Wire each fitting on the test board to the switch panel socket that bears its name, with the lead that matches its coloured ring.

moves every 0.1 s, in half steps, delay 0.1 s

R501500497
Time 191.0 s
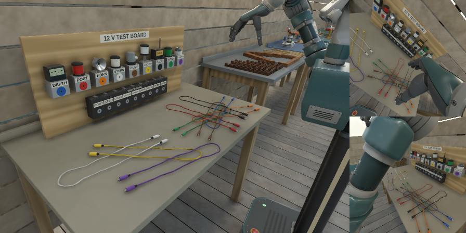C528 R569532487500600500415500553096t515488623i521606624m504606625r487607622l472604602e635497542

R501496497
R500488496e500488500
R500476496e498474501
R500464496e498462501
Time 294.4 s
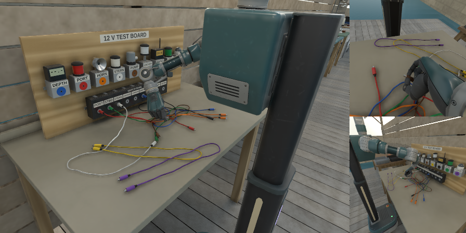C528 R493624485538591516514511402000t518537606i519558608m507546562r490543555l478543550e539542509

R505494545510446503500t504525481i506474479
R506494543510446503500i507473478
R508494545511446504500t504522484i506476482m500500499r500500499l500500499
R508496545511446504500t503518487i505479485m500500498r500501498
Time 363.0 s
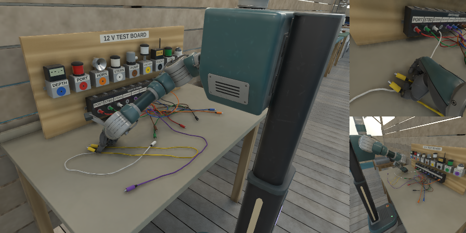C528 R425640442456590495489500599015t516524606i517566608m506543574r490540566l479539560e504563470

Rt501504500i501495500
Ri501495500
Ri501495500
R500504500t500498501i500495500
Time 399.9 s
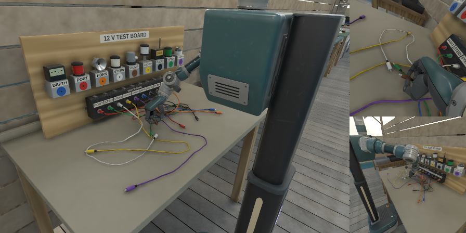C528 R480632483511597480410501456000t517536606i519556608m507544564r490543557l478542551e559535515

R496466495502448493500
R498468497504448492500
R498466497505448493500
R497466500505448493500
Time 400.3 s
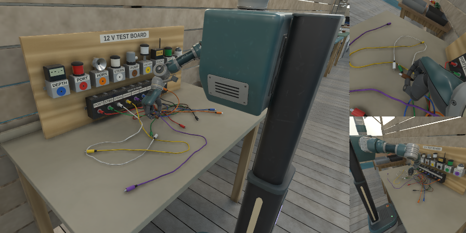C528 R480623483523597490436507423000t517537606i519557609m507545563r490543556l478542551e551533514

R497468502506448495500
R500470503508446494500
R498470504509446495500
R499470506508448497500
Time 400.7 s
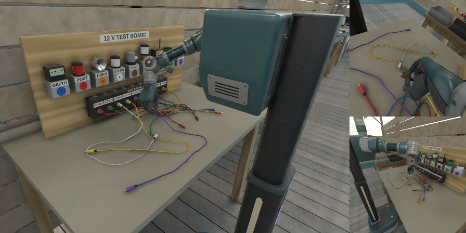C528 R480617485528596504470512405000t517537606i519557609m507545563r490543556l478542551e541530512

R499470506508448497500e456476486
R499472508508448497500
R497472510509448498500
R501476512510448500500
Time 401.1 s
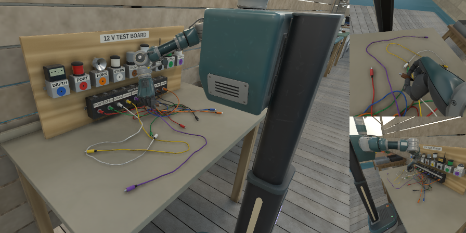C528 R479610488525595519508518402000t517537606i519557609m507545563r490543556l478542551e533525510

R500474513508448501500
R500474513508448501500
R501472514508448501500
R503474513508448501500
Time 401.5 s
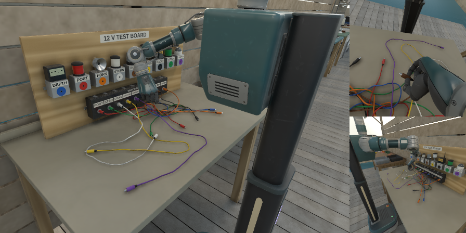C528 R478605492515593533544524413000t517537606i519557609m507545563r490543556l478542551e528521508

R501474514508448504500
R501474514508448504500
R502474516508448504500
R502474516507448505500
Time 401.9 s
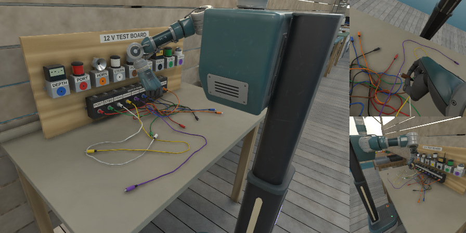C528 R478600496498591540573529438000t517537606i519557609m507545563r490543556l478542551e528515508

R501474517505448506500e512470503
R499474518505448506500
R498476520506448508500
R498476520506448508500
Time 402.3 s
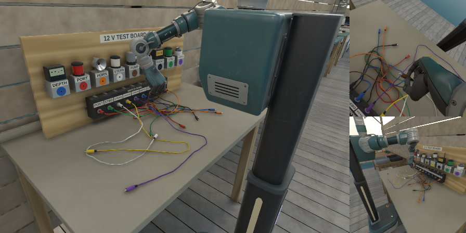C528 R477594500479589539589534471000t517537606i519557609m507545563r490543556l478542551e531509509

R496478521503450508500
R493480523503448508500
R491482525503448508500
R489484524501448507500
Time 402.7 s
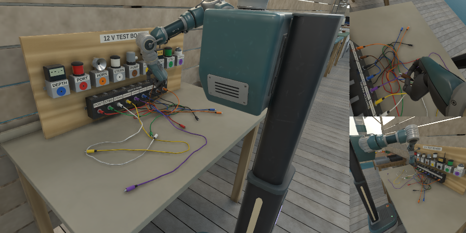C528 R475590505460587530592540507000t517537606i519557609m507545563r490543556l478542551e539505511

R487486526501448507500
R484488525499448508500
R481490525499448508500e539496507
R480492526499448508500
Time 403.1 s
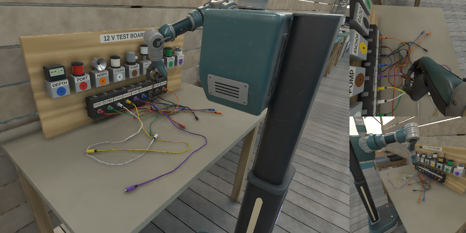C528 R472587510447584512580545540000t517537606i519557609m507545563r490543556l478542551e548504513

R477496529498450507500
R464500536497460505500
R453504540498472504500
R453506537500484503500
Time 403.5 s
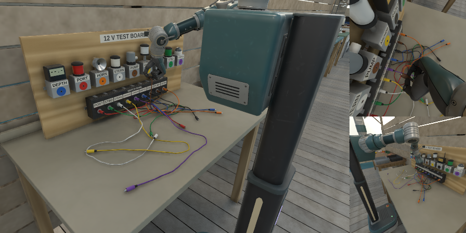C528 R466587516443582490560549563000t517537606i519557609m507545563r490543556l478542551e553505514

R461504528
R480500513
R494498502
hold
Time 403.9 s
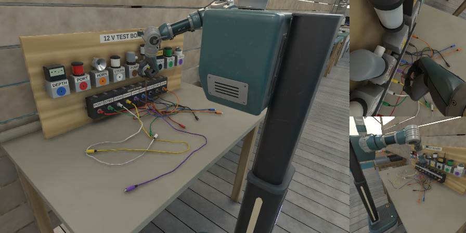C528 R458588522443581486554550567000t517537606i519557609m507545563r490543556l478542551e548507514

hold
hold
hold
hold
hold
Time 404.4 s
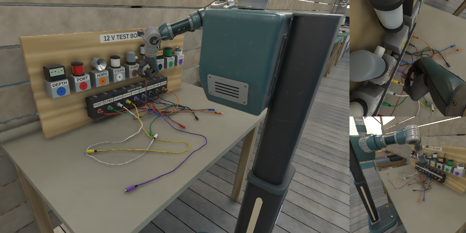C528 R458588522443581486555550567000t517537606i519557609m507545563r490543556l478542551e548507514

R494502499
R488504501499502498500
R485506504
R484504505500502497500
R487502506500502497500
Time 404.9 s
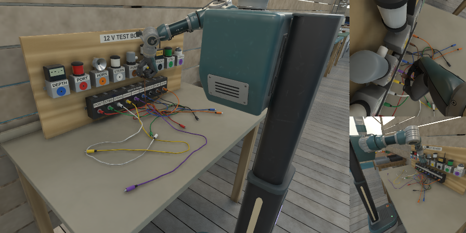C528 R456589523443581486556550566000t517537606i519557609m507545563r490543556l478542551e546508513

R489498506
R494498505
R495496504
R496496501
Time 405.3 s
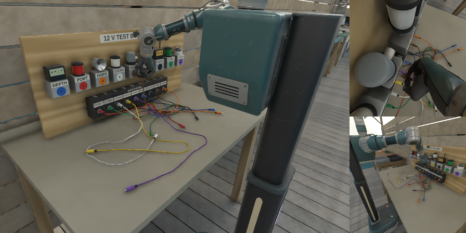C528 R454589525444582487557550566000t517537606i519557609m507545563r490543556l478542551e543509513

R496496501500502500500
R498496501501504502500e496496498
R500494503502504503500e499492498
R500492503504506505500e503496500
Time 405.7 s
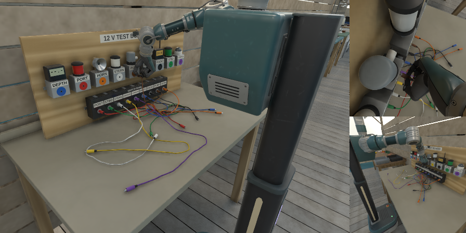C528 R453589526444582487558550565000t517537606i519557609m507545563r490543556l478542551e542508512

R501490504504506505500t505528477i508470473
hold
R500492503
hold
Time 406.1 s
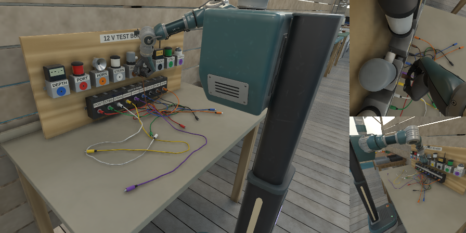C528 R453588526442581490558550564000t516537606i518557609m507545563r490543556l478542551e543508513

hold
hold
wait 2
R499492498500502500500
R499490498500504500500
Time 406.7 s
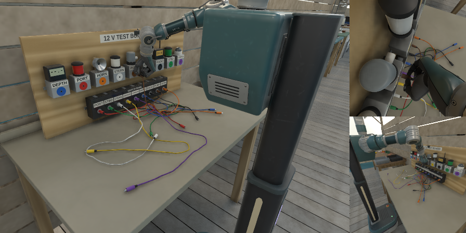C528 R453588527442581490558550564000t516537606i518557609m507545563r490543556l478542551e543508513

R496490501
R494490505
R491490507
R488490507
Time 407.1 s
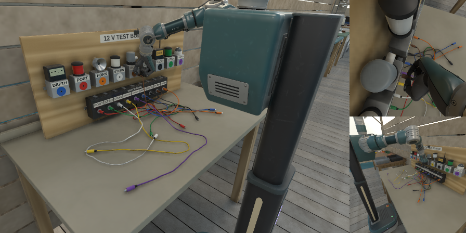C528 R453588527442581491560550563000t516537606i518557609m507545563r490543556l478542551e542507512

R487490506
R485492507i508468471
R483492508
R487490506
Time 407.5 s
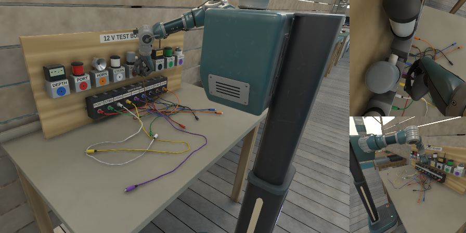C528 R451587528442581491560550563000t515538606i518559609m507545563r490543556l478542551e541508512

R488490507
Rt507526479
Rt507526478i508467473
hold
